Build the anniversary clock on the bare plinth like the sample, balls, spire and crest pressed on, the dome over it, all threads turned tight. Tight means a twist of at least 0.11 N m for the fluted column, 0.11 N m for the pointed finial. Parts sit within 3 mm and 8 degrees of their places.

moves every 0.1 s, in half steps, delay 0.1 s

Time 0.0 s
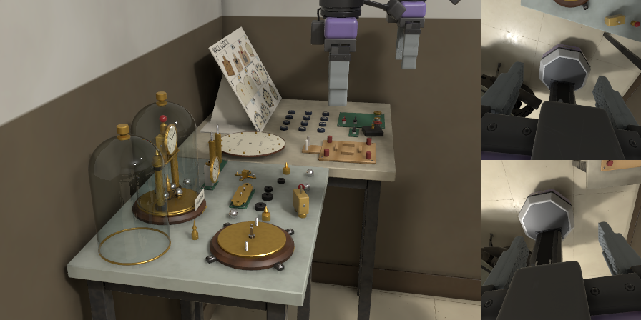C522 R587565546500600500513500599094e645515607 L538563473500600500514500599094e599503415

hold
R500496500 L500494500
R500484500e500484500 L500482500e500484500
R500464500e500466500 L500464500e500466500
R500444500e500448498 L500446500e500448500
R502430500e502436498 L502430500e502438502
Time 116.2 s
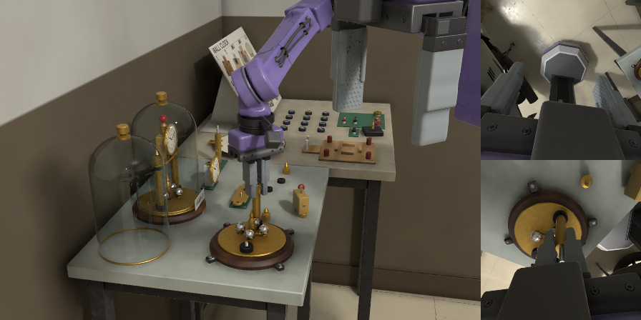C522 R504616489500600501587499549014e547530553 L530538361500600500455500589094e613479348

hold
hold
hold
hold
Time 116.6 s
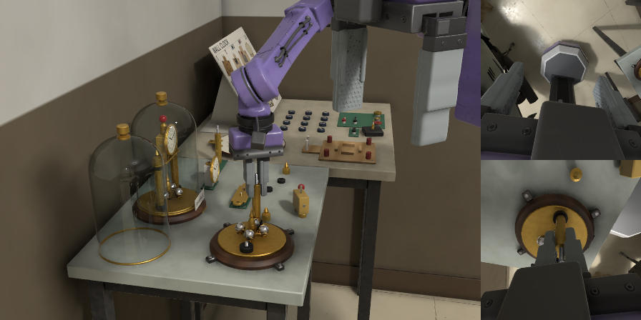C522 R504616489500600501597499522014e547529553 L530538361500600500455500589094e613479348

R500498500500500500510
hold
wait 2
R502500500500492500500
R502500500500456500500
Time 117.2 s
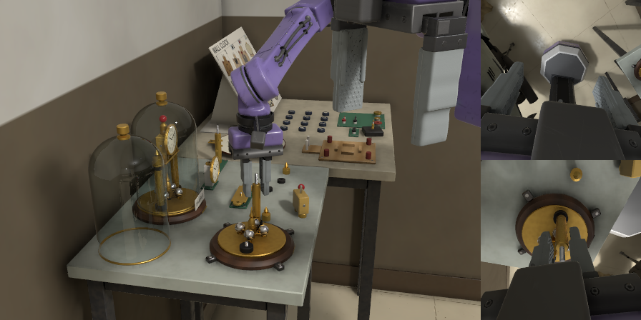C522 R504616489500600501598500522024e547529553 L530538361500600500455500589094e613479348

R500500500500412500500
R500500500500376500500
R500500500500358500500
R500500500500352500500
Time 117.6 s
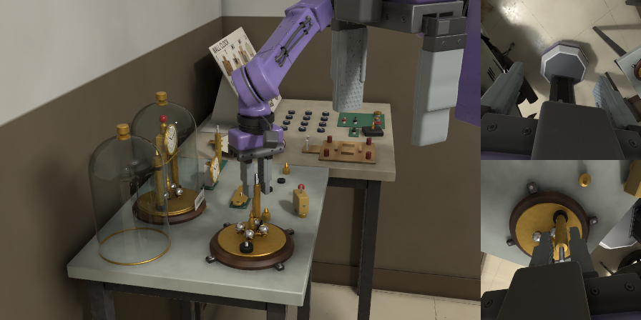C522 R504616489500600501585500553024e547530553 L530538361500600500455500589094e613479348

R500500500500350500500
R500500500500350500500
R500500500500348500500
R500500500500348500500
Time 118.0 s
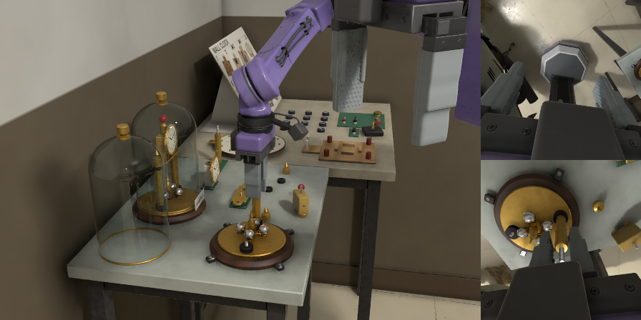C522 R504616489499600500524500597024e548530554 L530538361500600500455500589094e613479348

R500498500500348500500
R500498500500348500500
R500498500500348500500
R500500500500348500500
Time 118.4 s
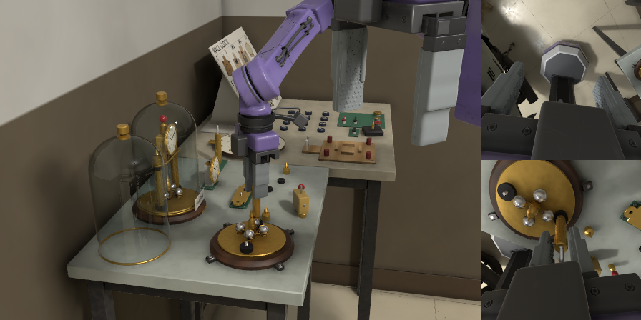C522 R504616489499600500456500590024e548530554 L530538361500600500455500589094e613479348

R500500500500348500500
R500500500500348502500
R500500500500348502500
R500500500500350502500
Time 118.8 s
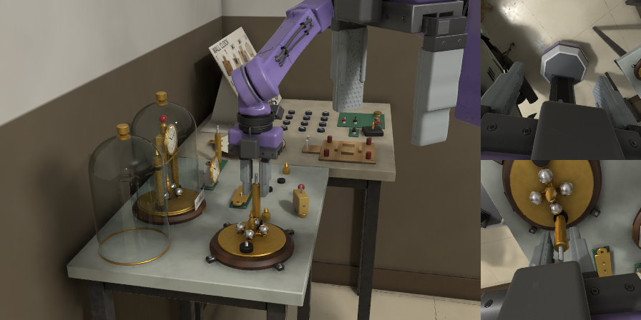C522 R504616489500600499402500522024e548530554 L530538361500600500455500589094e613479348

R500500500500356500500
R502500500500394500500
R500500500500436500500
hold
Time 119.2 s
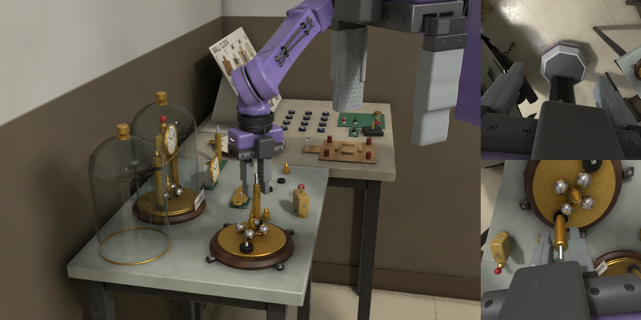C522 R504616489500600499414500450024e548531554 L530538361500600500455500589094e613479348

R500500500500490500476
hold
hold
hold
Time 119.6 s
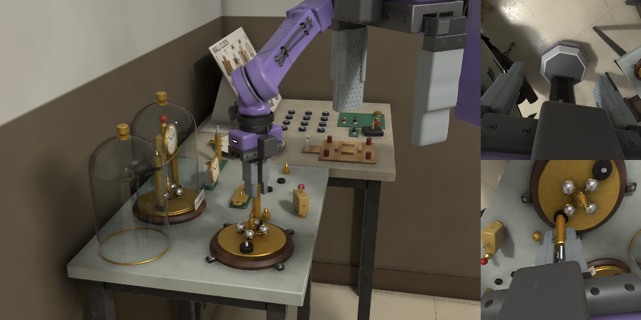C522 R504616489500600499421500439015e548531554 L530538361500600500455500589094e613479348

hold
R500496498
R500494498500508500500
R500494498500544500500
R500494498500588500500
R500494498500624500500
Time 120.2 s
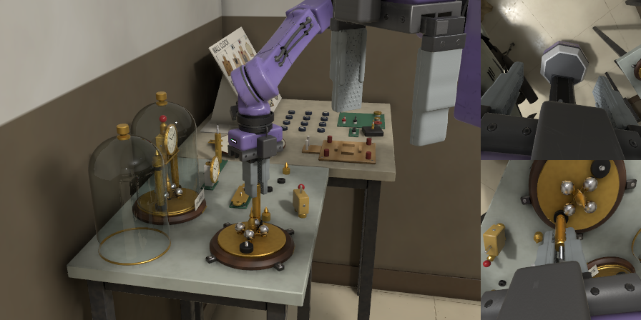C522 R504616489500600499415500447015e548531554 L530538361500600500455500589094e613479348

R500494498500642500500
R500494498500648500500e500502502
R500494498500650500500
R500494498500652500500
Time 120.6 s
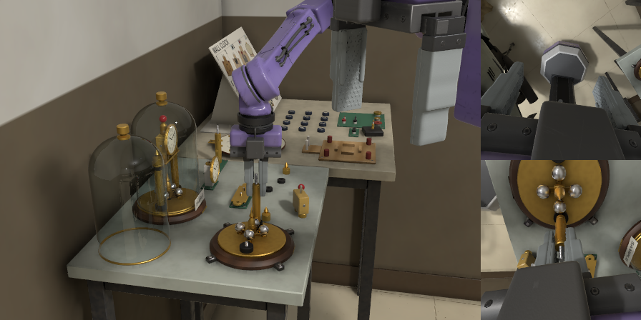C522 R504616489500600499400500506015e549530554 L530538361500600500455500589094e613479348

R500494498500652500500
R498494500500652500500
R498494500500652500500
R498494500500652500500
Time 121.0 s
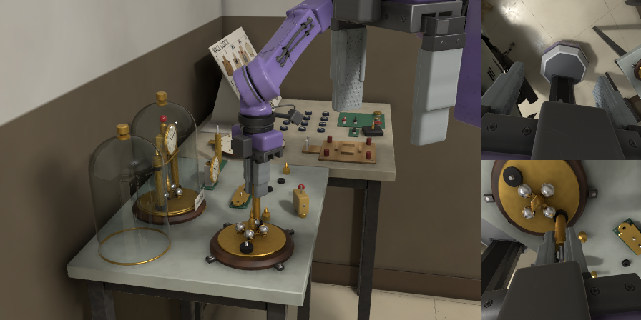C522 R504616489499600500442500582015e549530554 L530538361500600500455500589094e613479348

R498494500500652500500e496498498
R498494500500652500500
R498494500500652500500
R498494500500652500500
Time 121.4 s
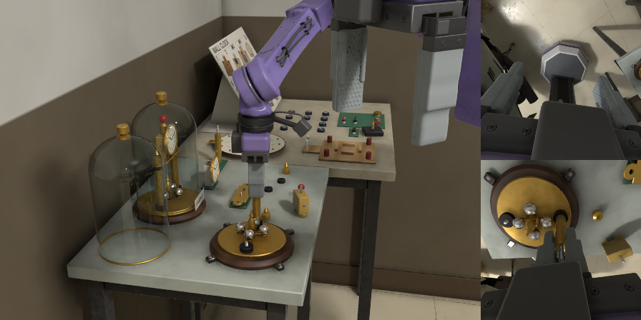C522 R504616489500600500517500598015e548530554 L530538361500600500455500589094e613479348

R500494500502652500500e496500500
R502494500502654500500
R502496498500646500500
R502496498500610500500
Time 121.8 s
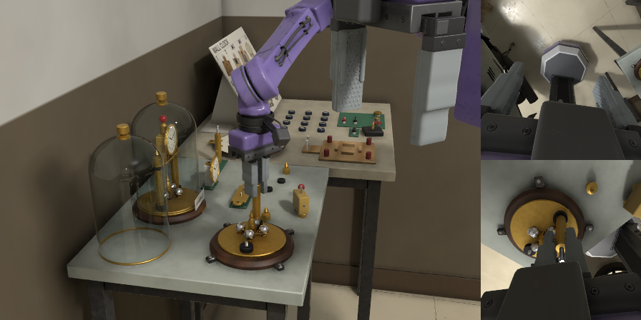C522 R504615490500600501582499557015e548530554 L530538361500600500455500589094e613479348

R502496498500566500500
hold
hold
hold
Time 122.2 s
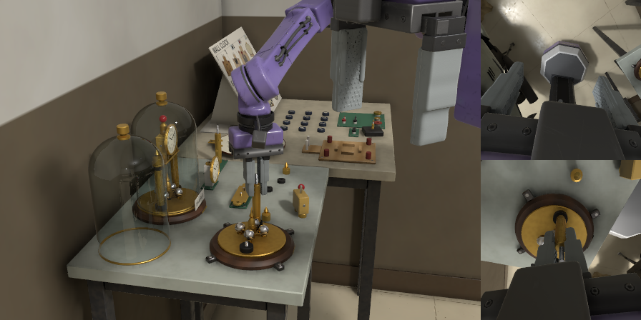C522 R504615489500600501597500523015e548530554 L530538361500600500455500589094e613479348

hold
R500496498500502500510
hold
hold
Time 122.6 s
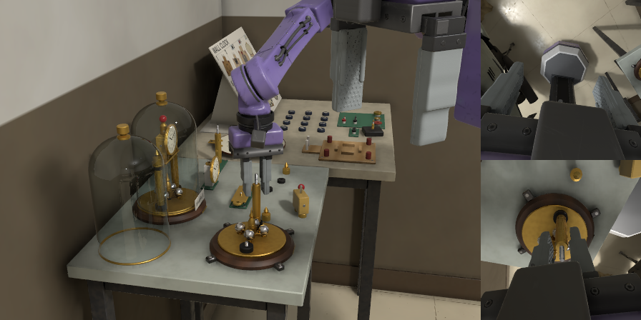C522 R504615489500600501598500522025e548530554 L530538361500600500455500589094e613479348

hold
hold
hold
R502476502e504488504 Le500488496
R502448502e515496511
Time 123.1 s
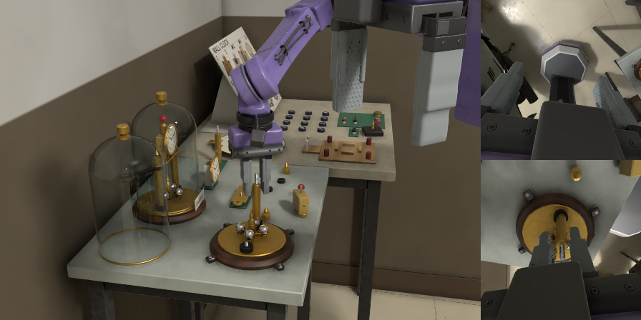C522 R504615489500600501598500522025e548530554 L530538361500600500455500589094e613479348

R500412502e527508518
R499392510500498500500
R492398531
R485418557500496500505
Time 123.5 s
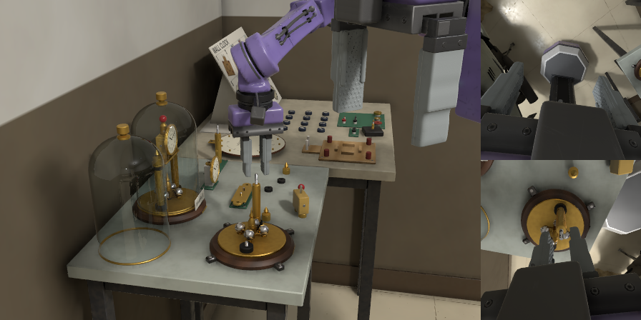C522 R504605489500600500598500522025e551530556 L530538360500600500455500589094e612478347

R477450593
R471476622
R466496644502498500500
R463504654502496500500e565570510
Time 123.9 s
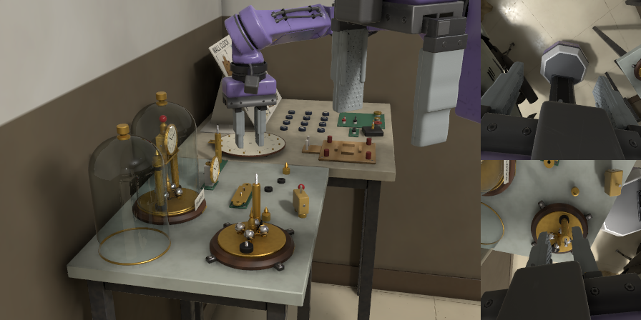C522 R500594503500600500597500523030e560541560 L530538360500600500455500589094e612478347

R463508658e552560503
R463508658502496500500e542548500
R463508658e532538498
R463508658502496500500e518526497
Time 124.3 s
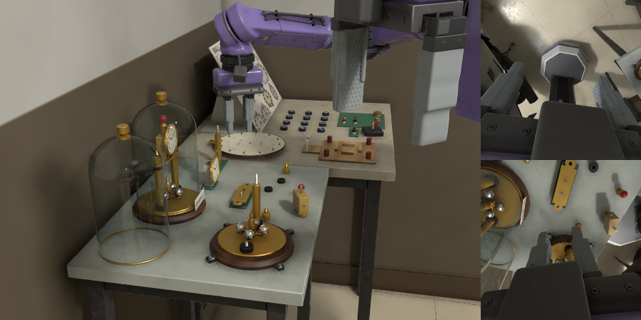C522 R495595526500600500597500525030e569551561 L530538361500600500455500589094e612478347

R463508658e502520494
R463508658502496500500e494512494
R461508659e482504493
R463508658502496500500
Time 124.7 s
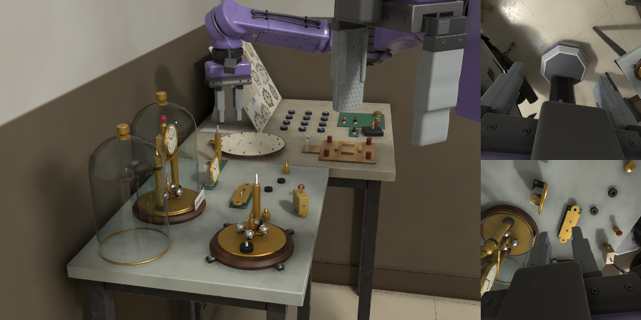C522 R490596547500600500596500527030e571555561 L530538361500600500455500589094e612478347

R463508658e464470498
R463510652502496500500e456452499
R468524636e454440501
R472540612502496502500e456440499
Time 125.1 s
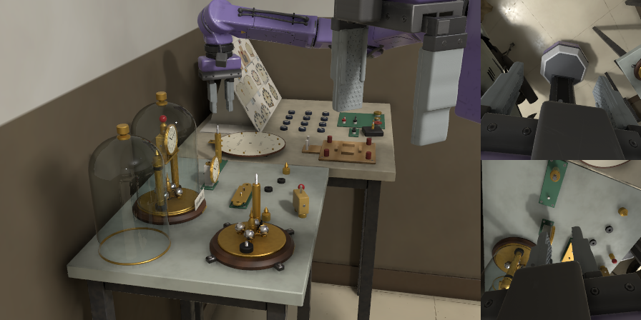C522 R483598573501600499596499529030e567552560 L530538361500600500455500589094e613478347

R483554579e468460496
R489558549e478474495
R493546524e486486497
hold
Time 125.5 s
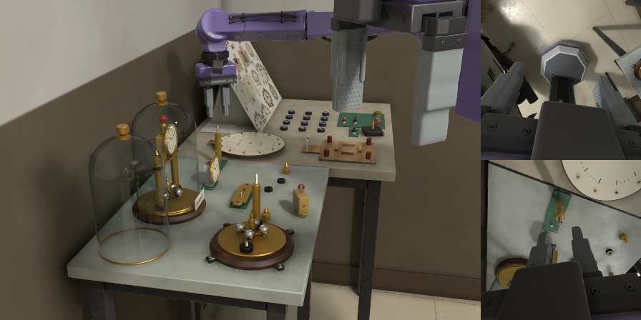C522 R481606585501600500595499530030e561545560 L530538361500600500455500589094e613478347

hold
hold
hold
hold
R502518502
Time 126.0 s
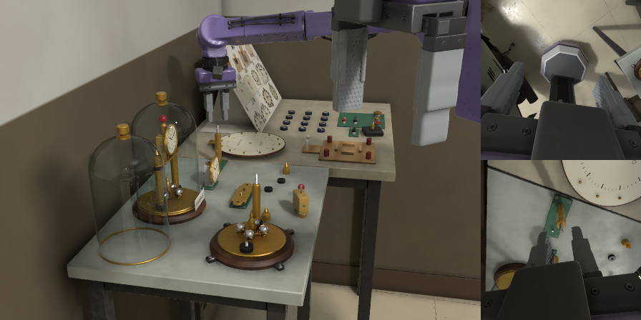C522 R480608585500600500595500530030e560544560 L530538361500600500455500589094e612478347

R502538502
R502562500
R500572500e475482491
R500570502
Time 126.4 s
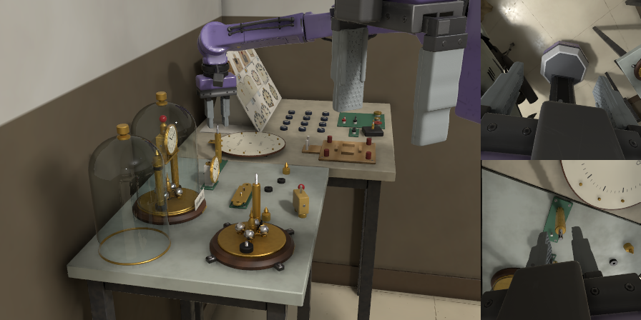C522 R481612586500600500595500530030e559543559 L530538361500600500455500589094e612478347

R500558504
R500536504
hold
hold
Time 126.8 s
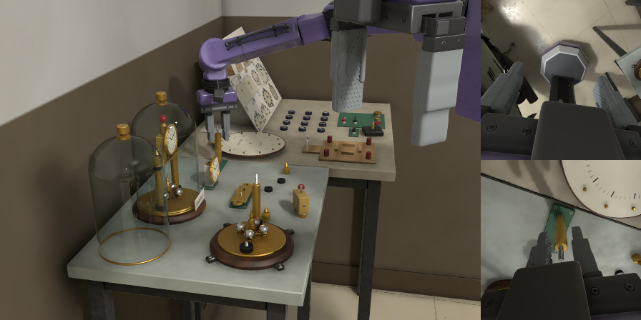C522 R481623586500600500595500530030e556542558 L530538361500600500455500589094e612478347

R500502500500500500471
hold
hold
hold
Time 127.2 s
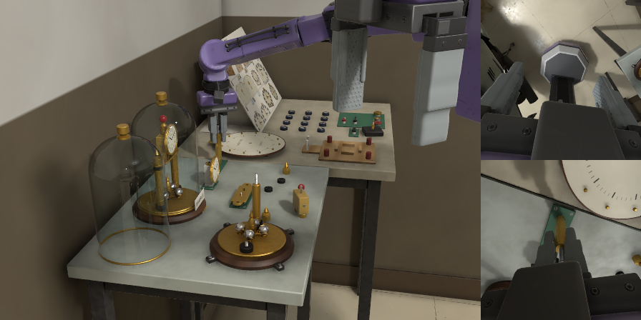C522 R481623586500600500595500530014e556543557 L530538360500600500455500589094e612478347

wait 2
R502480500
R502460498500492500500
R500432492500462500500
R503416484500424500500
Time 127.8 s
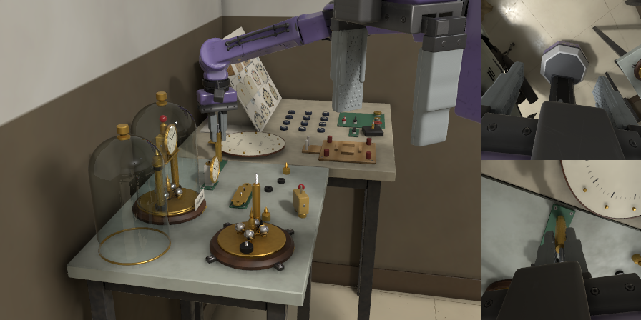C522 R481621586500600500595500530014e556541558 L530538361500600500455500589094e612478347

R504412468500390500500
R509418451500370500500e545536513
R514436427502360500500e543540512
R516454405500356500500e541542508
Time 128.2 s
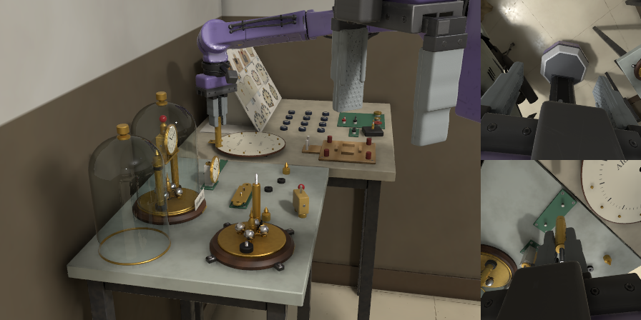C522 R481609582500600500572500570014e562543560 L530538361500600500455500589094e612478347

R519470387500354500500e536534506
R521482373500352500500e530532502
R522488364500352500500e522526501
R522492360500352500500e514524497
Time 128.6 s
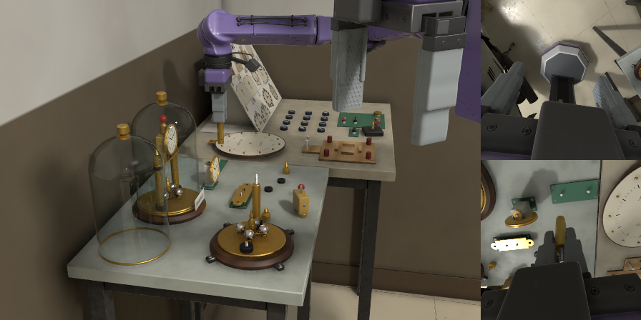C522 R483603567500600501505499600014e568549562 L530538361500600500455500589094e612478347

R522492360500352498500e506518496
R522492360498352498500e496512494
R522492360498352498500e490506495
R524492360498352498500e482502493
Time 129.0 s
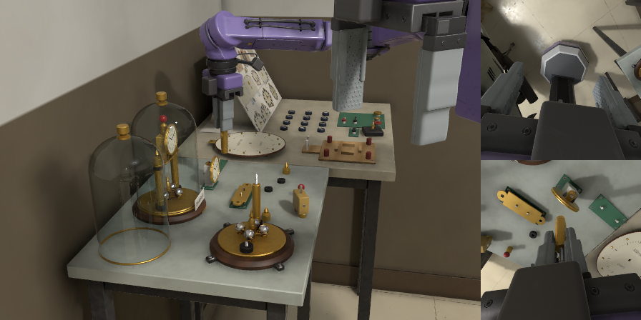C522 R487602547499600501434499575014e569552561 L530538361500600500455500589094e612478347

R524492358498352500500e476494493
R524492358498352500500e467486492
R524492360498352500500e459472492
R524492362498352500500e447446491
